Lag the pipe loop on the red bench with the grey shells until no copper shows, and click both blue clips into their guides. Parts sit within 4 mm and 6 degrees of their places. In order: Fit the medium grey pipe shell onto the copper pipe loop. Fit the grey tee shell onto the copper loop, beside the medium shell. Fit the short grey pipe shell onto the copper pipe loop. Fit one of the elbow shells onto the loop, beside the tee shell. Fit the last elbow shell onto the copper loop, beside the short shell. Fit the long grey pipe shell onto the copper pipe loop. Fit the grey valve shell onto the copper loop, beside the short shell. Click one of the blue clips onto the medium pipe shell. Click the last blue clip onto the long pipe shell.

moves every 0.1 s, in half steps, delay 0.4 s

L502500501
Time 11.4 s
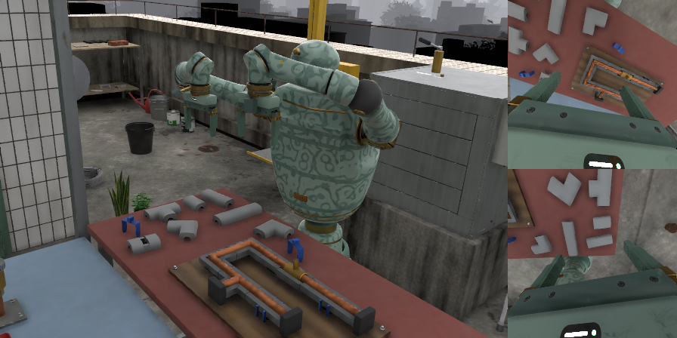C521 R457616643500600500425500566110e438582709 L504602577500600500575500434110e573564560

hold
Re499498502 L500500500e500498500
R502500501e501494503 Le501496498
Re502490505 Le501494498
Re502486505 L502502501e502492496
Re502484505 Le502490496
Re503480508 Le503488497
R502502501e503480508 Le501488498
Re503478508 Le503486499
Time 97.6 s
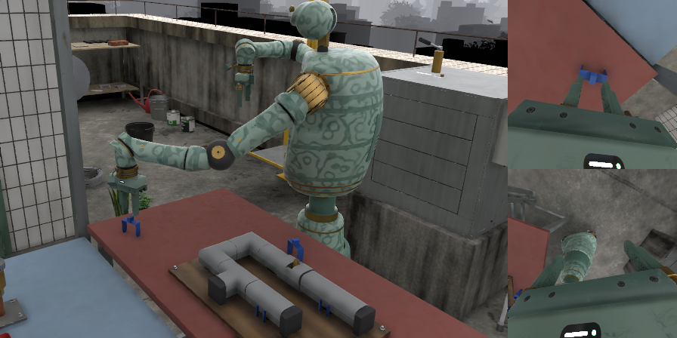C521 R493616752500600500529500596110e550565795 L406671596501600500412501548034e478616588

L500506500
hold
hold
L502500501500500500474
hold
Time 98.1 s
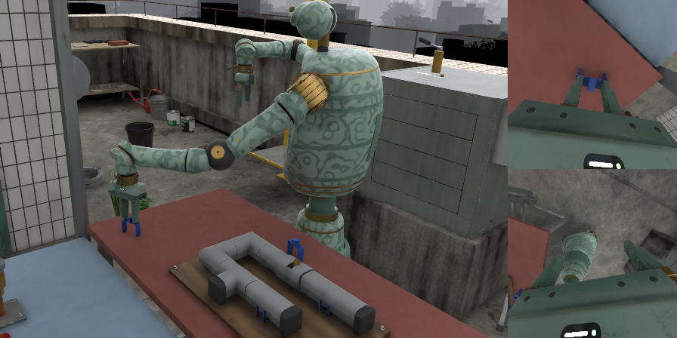C521 R493616752500600500529500596110e550565795 L406677596500600500413500548034e478617589

hold
hold
hold
L500500500500500500496
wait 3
L501484498
L504464495
L516438487500498500500
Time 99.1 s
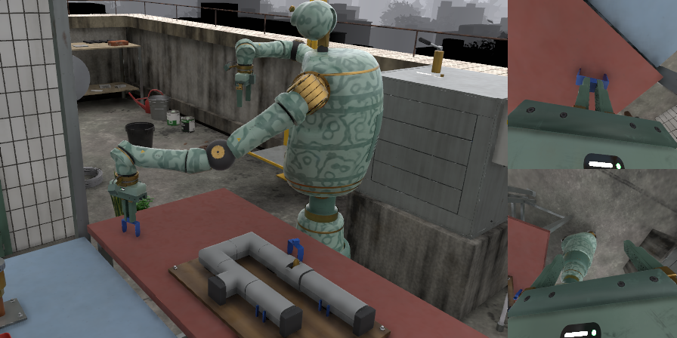C521 R493616752500600500529500596110e550565795 L406677596500600500413500548011e478617589

L530422473499494497500
L554420453499488497500
L571426432500482500500e549510416
L585440418500476500500e567482374
L594454413502472496500e576460362
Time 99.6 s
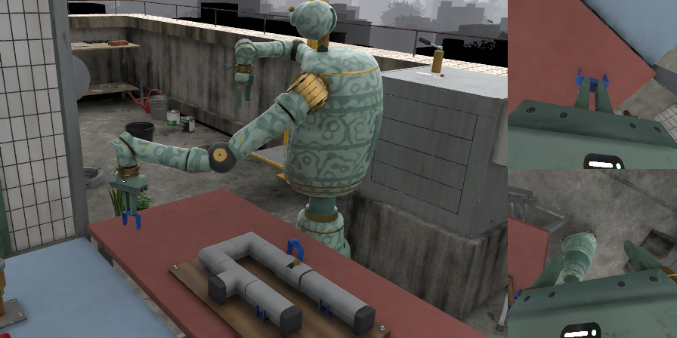C521 R493616752500600500529500596110e550565795 L409665594500600500412500547011e480618584

L601468412502470496500e587458378
L600476413502470496500e594458396
L600482413501468498500e601458412
L601486412501466498500e604466430
L599490411501466498500e606484453
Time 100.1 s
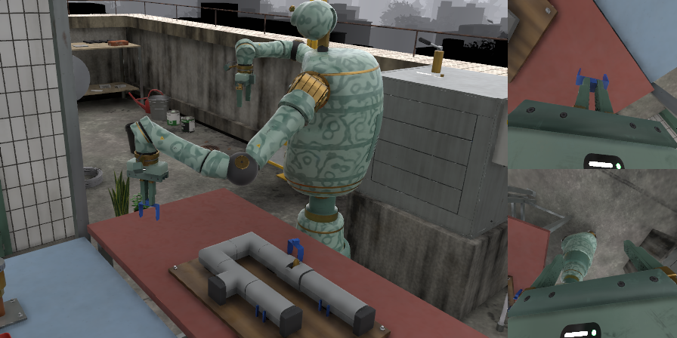C521 R493616752500600500529500596110e550565795 L428652575499600500404499529011e494616560

L599494411501466498500e601504474
L599498411499466497500e600514489
L600500409499464497500e595518500
L602502408499464497500
L602504408499466497500e589500504
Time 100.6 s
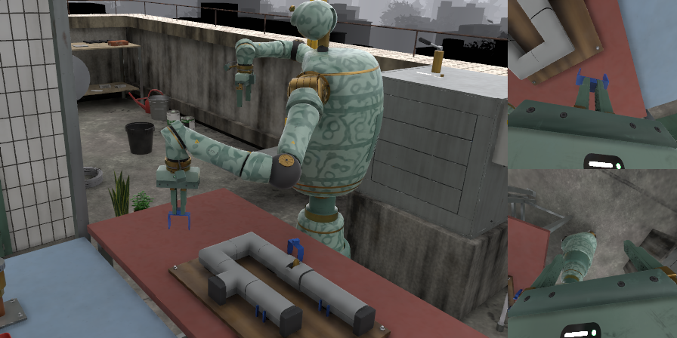C521 R493616752500600500529500596110e550565795 L454648551499600500400499499011e521609539

L602504408499466497500e582496505
L601506407499466497500e570504514
L602508408500468500500e562506517
L602510410500470500500e557498515
L596514414498474499500
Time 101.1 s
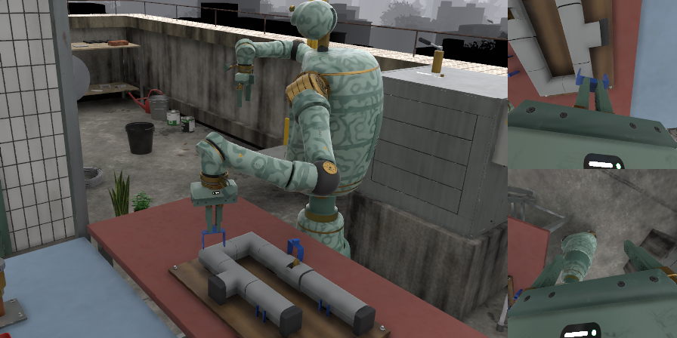C521 R493616752500600500529500596110e550565795 L483648524500600500406500465011e550613539

L586518421499476497500
L571524438499482497500
L553530455498488499500
L530534473
L511536489500496500500e487528516
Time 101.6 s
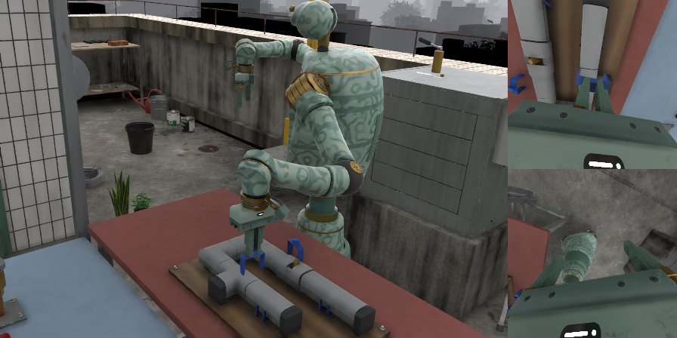C521 R493615752500600500529500596110e550565795 L505651503500600500417500445011e562613542

L503524499
L502512501
hold
hold
hold
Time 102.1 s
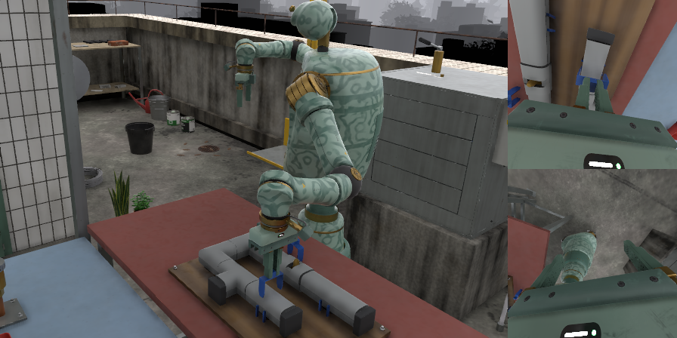C521 R493616752500600501529500596110e550565795 L514659494500600500422500438011e562619546

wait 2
L500510500
L498520499
L499524497
L501524498
L500518500
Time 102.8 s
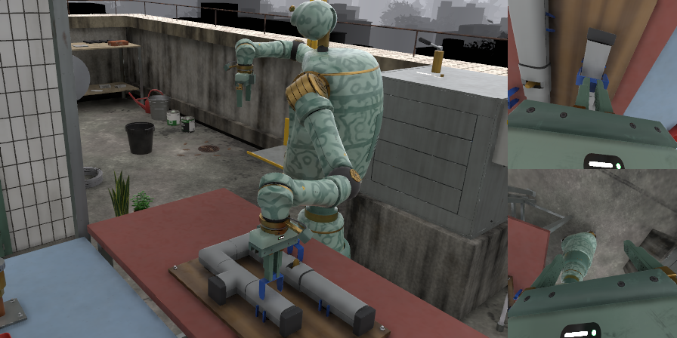C521 R493616752500600501529500596110e550565795 L514660494500600500422500438011e562620546

L498510499497500501500
L502506501
L505504504
L504508502
L500510500
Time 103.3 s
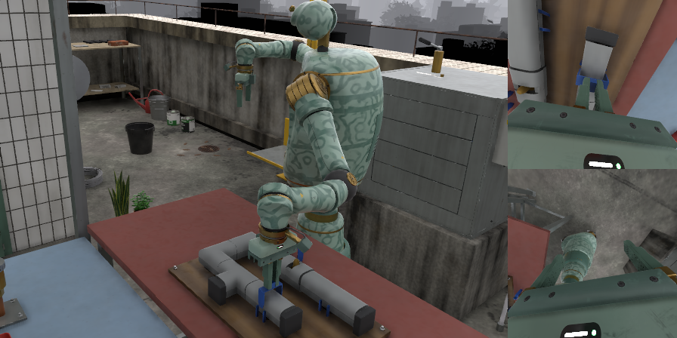C521 R493616752500600501529500596110e550565795 L514665494500600500422500438011e560622548

L498504499
hold
hold
hold
L501508498
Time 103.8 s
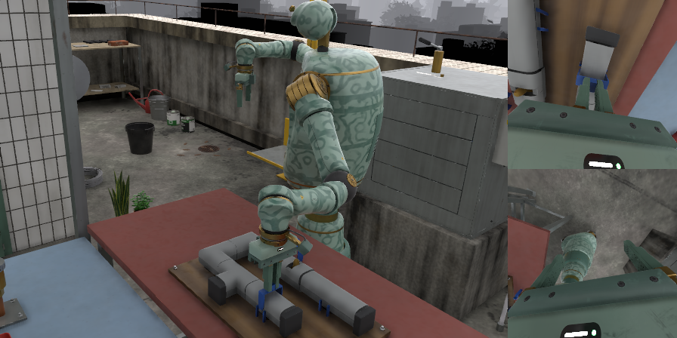C521 R493616752500600501529500596110e550565795 L514667494500600499422500438011e560624549

L500516500
L500518500
L500516500
L500516500e491510507
L500518500e491512507
L500522500
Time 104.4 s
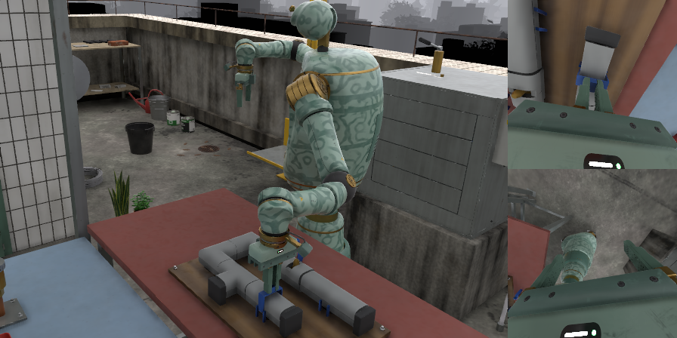C521 R493616752500600501529500596110e550565795 L514669494500600499422500438011e559625550

L500524500
hold
hold
L500518500
L500510500
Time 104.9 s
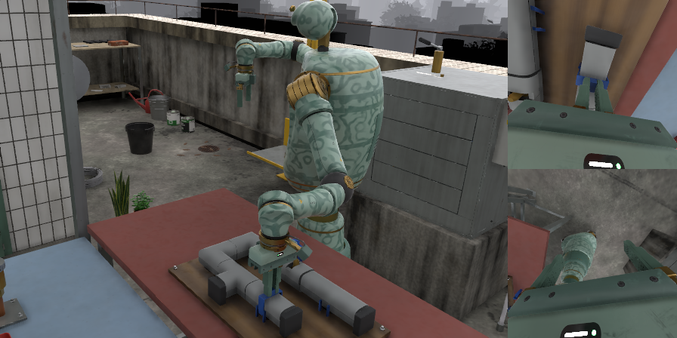C521 R493616753500600500529500596110e550565795 L514670494500600499422499438011e558626550

L500506500
L500500500
L500498500
hold
L498496499
hold
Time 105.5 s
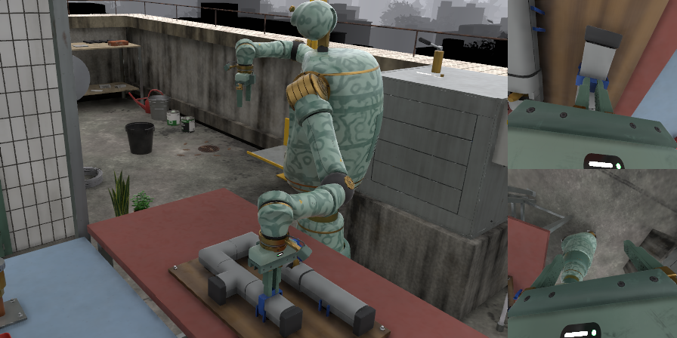C521 R493616752500600500529500596110e550565795 L514670494500600499422499438011e559626550

hold
L500498500502500501523
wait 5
L500500500
hold
hold
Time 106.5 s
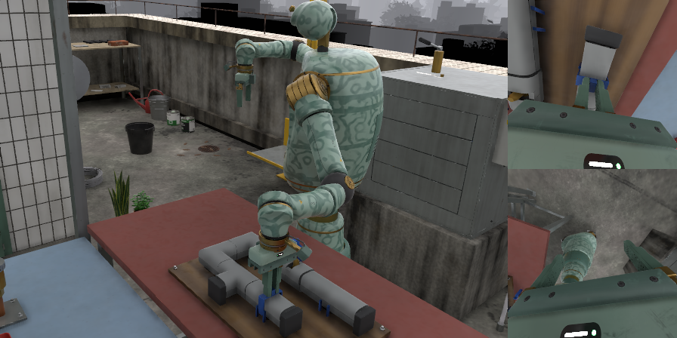C521 R493616752500600501529500596110e550565795 L514670494500600499422500438029e559625550

L501484503
L502466505500496500500
L508450518500486500500
L513444536500472500500
L518454551501458498500
L521470558503446499500e558478511
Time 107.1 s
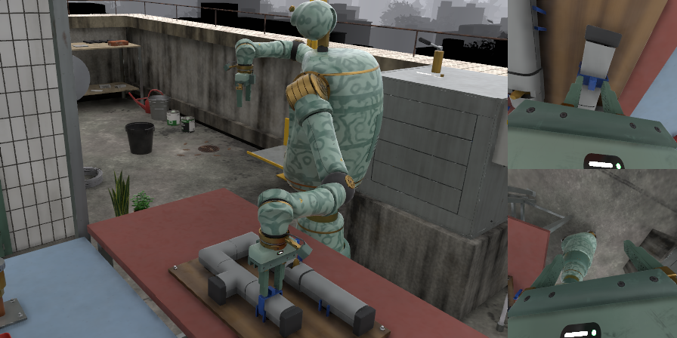C521 R493616752500600501529500596110e550565795 L514667495500600500422500437034e560624549

L522486563502438501500e557484519
L522496563502436501500e556484523
L522502563503436499500e552486526
L523508561503440499500
L520514556502450501500
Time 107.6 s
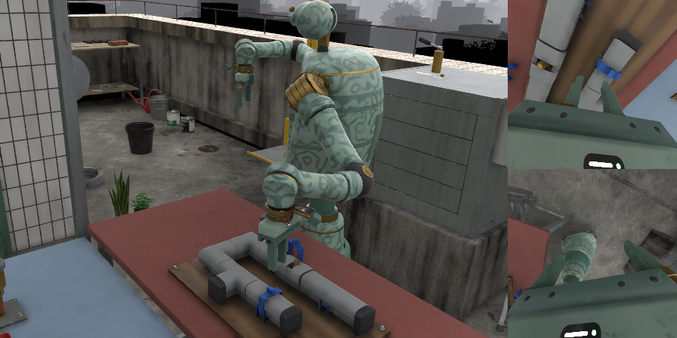C521 R493616752500600501529500596110e550565795 L518657506500600499448500414034e571619550

L517520548502460501500
L511524532502474501500
L506524517501488498500
L501514507501496498500
L501504503
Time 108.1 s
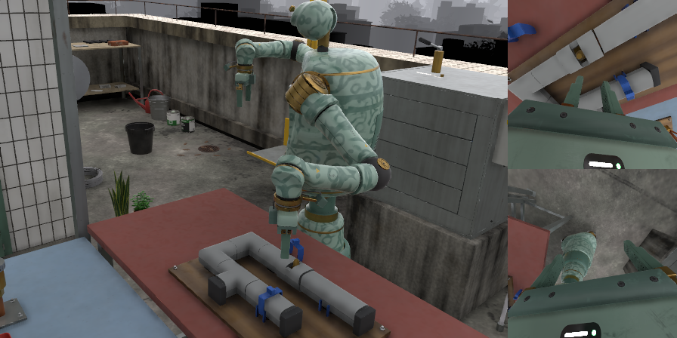C521 R493616752500600501529500596110e550565795 L524659521500600500498500400034e584616557

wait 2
R500498500
R500492500e500492500 L500494500e510476491
R500480500e503480499 L501482498499500502500e521436476
R503468499e503468497 L501468498e524408469
R503456499e504456495 L503456499e520398467
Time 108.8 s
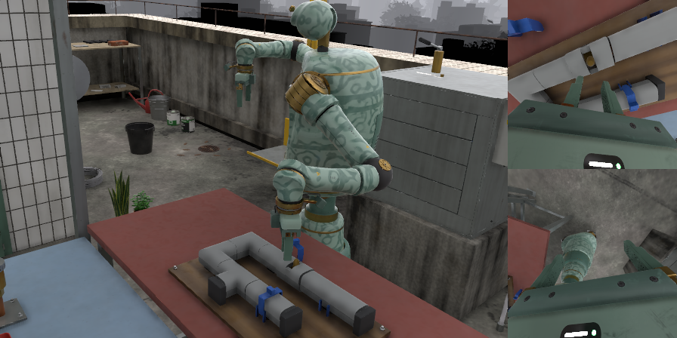C521 R493616752500600501529500596110e550565795 L525662525501600500507500400034e586618560

R500446500e504450495 L502448501e516394466
R500450500e503454497 L500450500e511410472
R500456500e503458497 L498454499e505432483
R500458500e503458497 L500458500e502450490
R500462500e503460497 L500462500e502460494
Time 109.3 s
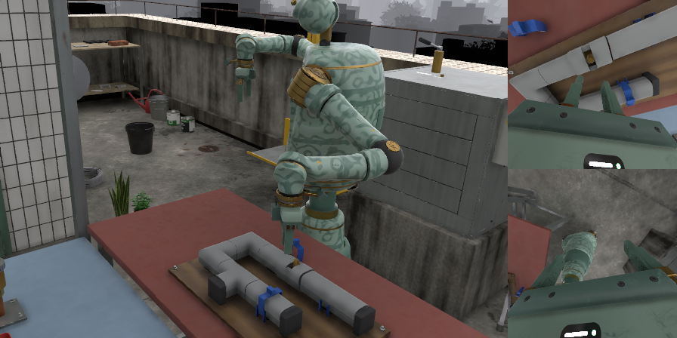C521 R493607752500600500529500596110e550555794 L525655525500600500506500400034e592595552

R500464500e503462497 L500464500e502466496
R500464500e503464499 L500464500e501468498
R500460500e503460497 L502458501e501464498
R500460500e503458497 L502460501e501462498
R500460500e503458499 L500460500e500462496
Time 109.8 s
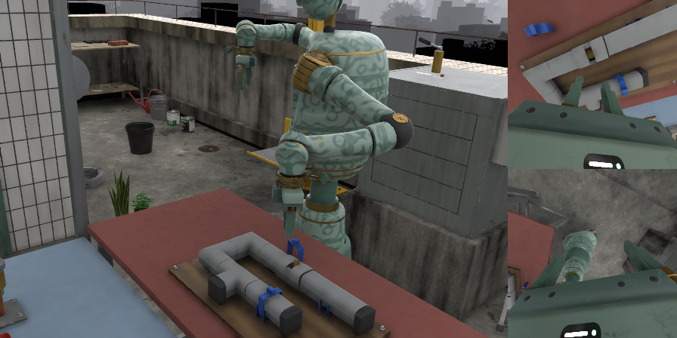C521 R493597752500600500529500596110e551546794 L525644525500600500506500400034e592583550

R500462500e503460499 L500462500e500464496
R500464500e503462499 L500462500e499464497
R500460500e501458498 L500458500e499462497
R500462500e501458498 L500460500e499464497
R500472500e501464498 L500470500e498470499
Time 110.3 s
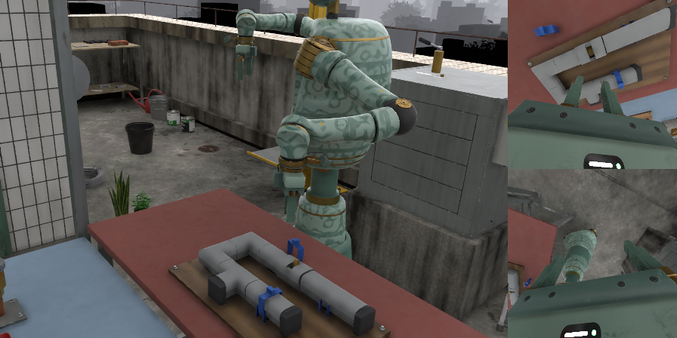C521 R493585752500600500529500596110e552533793 L525632525500600500506500400034e593571549

R500484500e500476500 L500484500e497482501
Le497494501
hold
hold
hold
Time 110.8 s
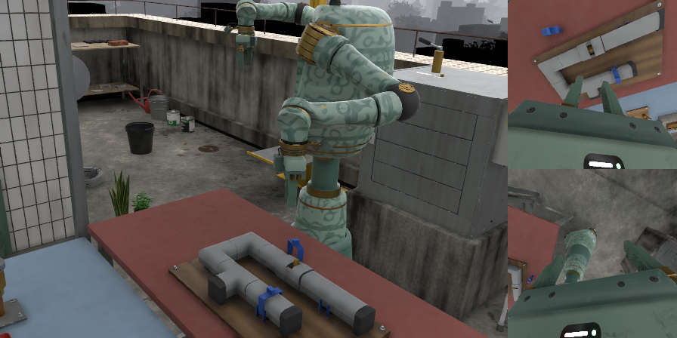C521 R493577752500600501529500596110e552525792 L525624525500600500506500400034e593563548

hold
L492498510500498500500e495512502
L482498523501496498500e487528505
L470498542501492498500e482538508
L463500558500488500500e477542508
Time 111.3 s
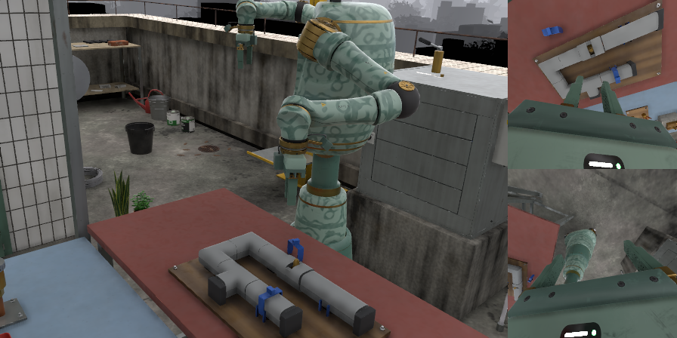C521 R493576752500600501529500596110e552524792 L525623525500600500506500400034e593563549

L462500577500482500500e477550514
L469498591500476500500e478554523
L491500591500472500500e495544533
L515508586500472500500e517526537
L539526574503474499500e537522558
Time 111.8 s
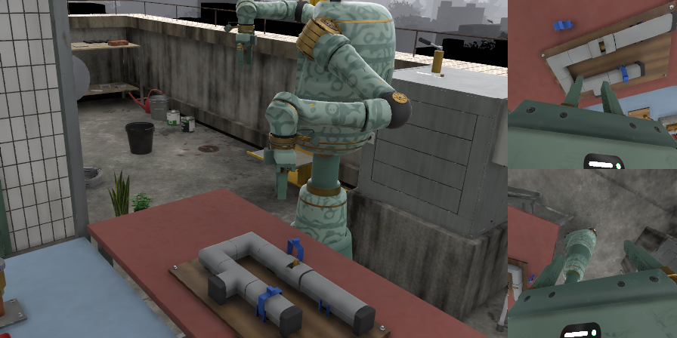C521 R493576752500600501529500596110e552524792 L518623538500600500516500401034e588573551

L552544562503478499500
L556564549502482501500
L553580539500488500500
L547590528500492500500
L536596519500494500500
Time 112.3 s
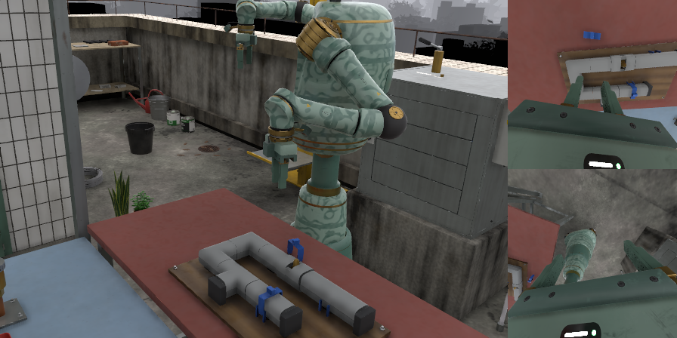C521 R493576752500600501529500596110e552524792 L521627557500600500537500407034e591580560

L526596511
L519594508500498500500e493518545
L511582505e489514521
L506566500e491508501
L503546499e492506494
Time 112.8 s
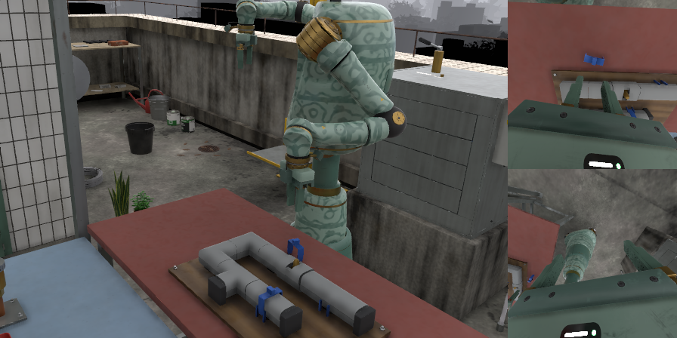C521 R493576752500600500529500596110e552523792 L534652565500600500546500411034e600589591

L503532499
L500518500
L500508500
hold
hold
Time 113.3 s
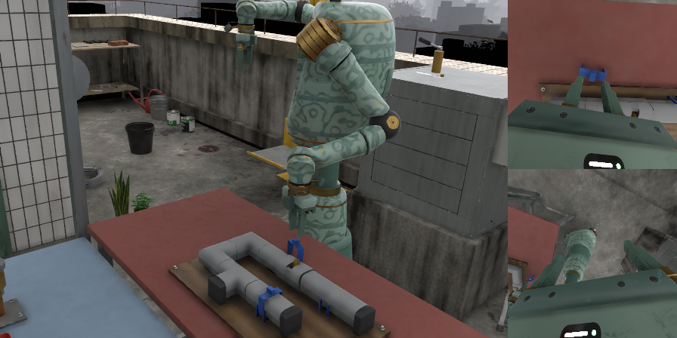C521 R493576752500600500529500596110e552524793 L535669566500600501547500412034e598591594

L500508500
L500516500
L500524500498502499500
L500526500
L501520498
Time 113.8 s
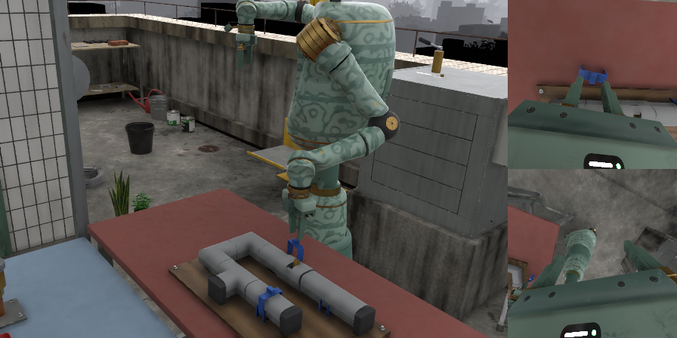C521 R493576752500600500529500596110e552524793 L535670566500600500547500412034e597592594

L501512498
L500506500
hold
hold
L500500500500500500474
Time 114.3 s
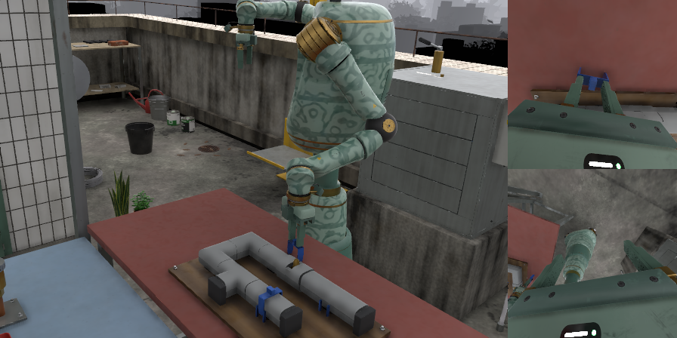C521 R493576752500600500529500596110e552524792 L535676566500600500546500411034e595593594

hold
hold
hold
hold
L500500500500500500496
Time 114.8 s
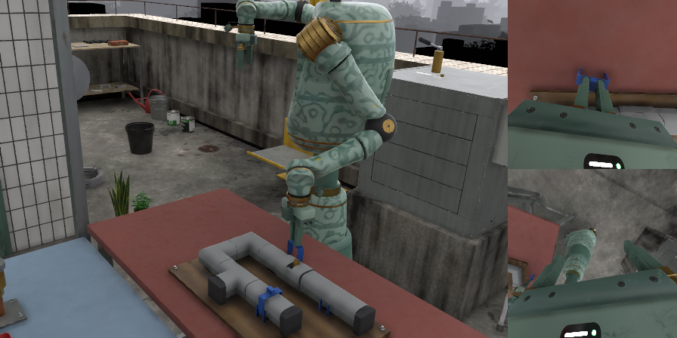C521 R493576752500600500529500596110e552524792 L535677566500600500546499411011e595594594

hold
L500500500500500500504
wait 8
L500486500
L501466498500502500500
L503438488502506501500
L507418477502510501500
L513412458500520500500
L518416436500534500500e523460449
L523432417502548501500e509476463
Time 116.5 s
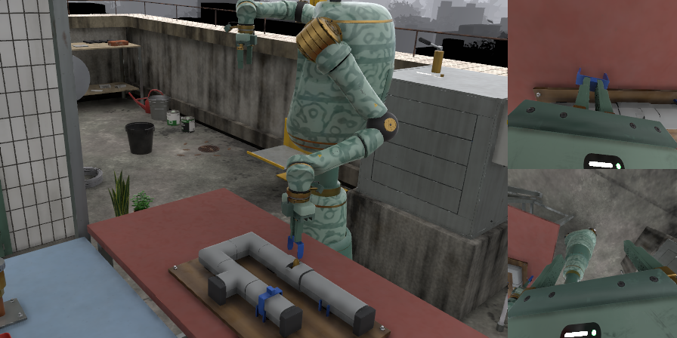C521 R493576752500600501529500596110e552524792 L535672566500600500545500411011e596593594

L527452407502556501500e496496477
L528472406500560500500e488504476
L525484407498562499500e482508475
L526494409498564499500e483500467
L528500410500564500500e488490456
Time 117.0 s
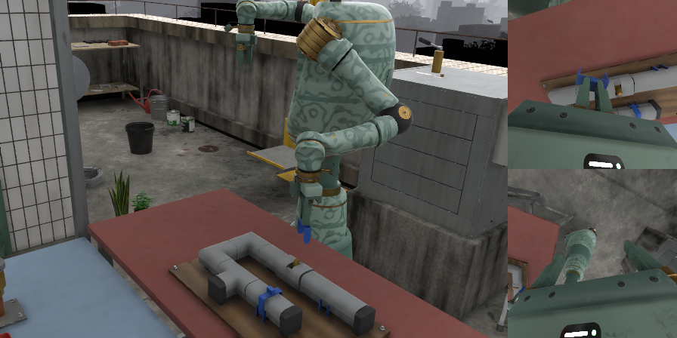C521 R493576752500600500529500596110e552523792 L540651550500600501517501401011e602584584

L529502408499562502500
L528504406497562501500
L527510407498558499500
L525516413498552499500
L521528428497538501500
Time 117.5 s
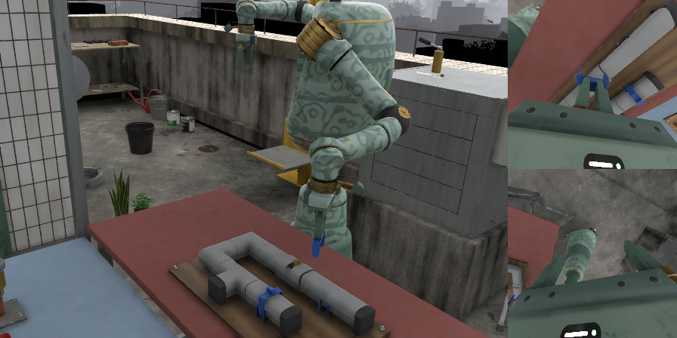C521 R493576752500600500529500596110e552524793 L547649523500600501455501411011e598583572

L517536449497526501500
L509538473498514499500
L503534493e480520502
L502522501
L502510501
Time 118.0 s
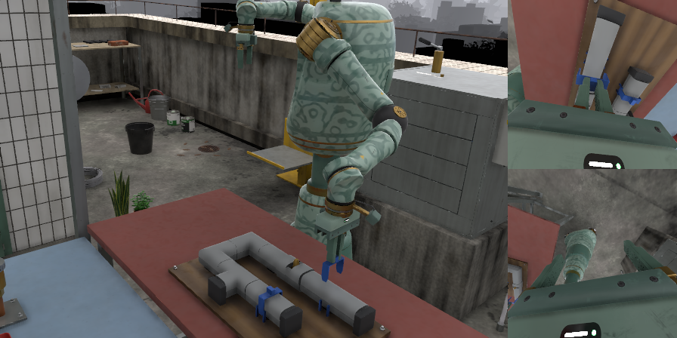C521 R493576752500600500529500596110e552524792 L552654503500600501424500435011e592581562

L500504500
hold
hold
hold
hold
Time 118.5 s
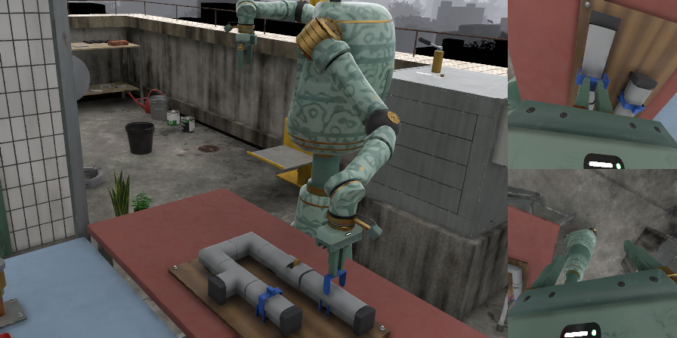C521 R493576752500600500529500596110e552524793 L553660501500600500421500438011e587584561

L499508502
L499516502
L500522500
L500522500498500499500
L498516499
L498510499
L502506501
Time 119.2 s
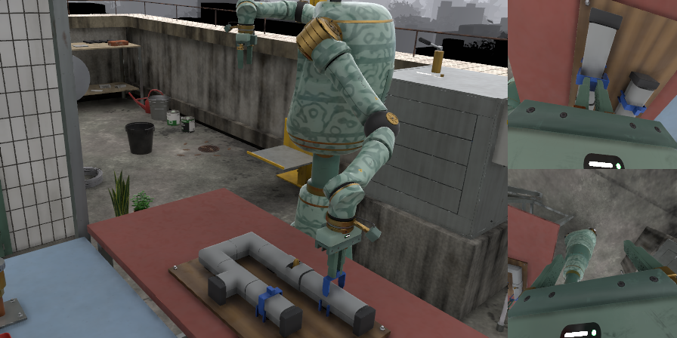C521 R493576752500600501529500596110e552524792 L553662502500600501421500438011e586585561

L505504504
L504508502
L502510501
L499504497
hold
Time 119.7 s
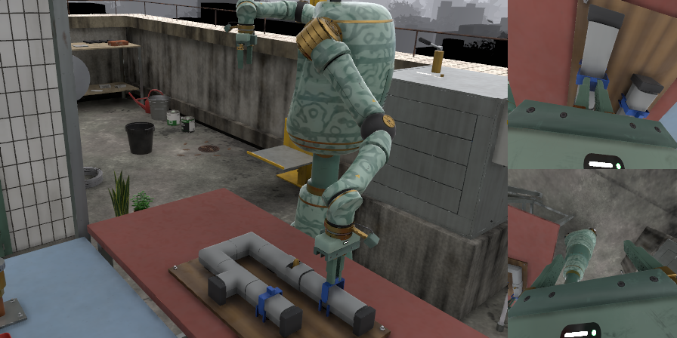C521 R493576752500600500529500596110e552524792 L553665501500600500421500438011e585586561

hold
hold
L500508500
L500516500
L500518500
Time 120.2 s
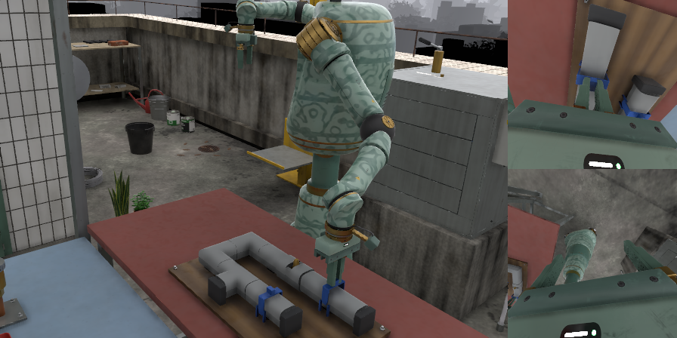C521 R493576752500600501529500596110e552524792 L553667501500600500421500438011e584587561

L500518500
L500516500
L500518500
L500522500
L498522499
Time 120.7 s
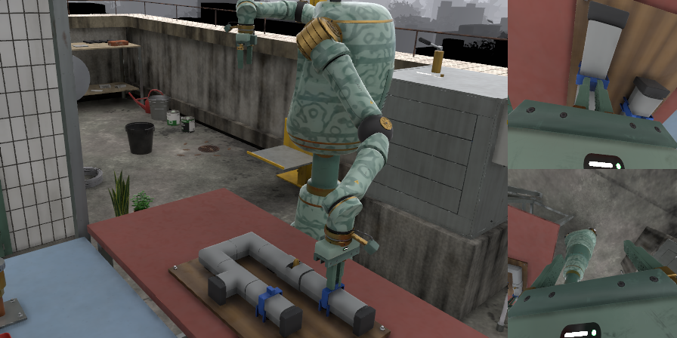C521 R493576752500600500529500596110e552524792 L553670501501600500421500438011e582588561

hold
L498522499
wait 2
L498516499
L498510499
L498504499
L498500499
L498498499
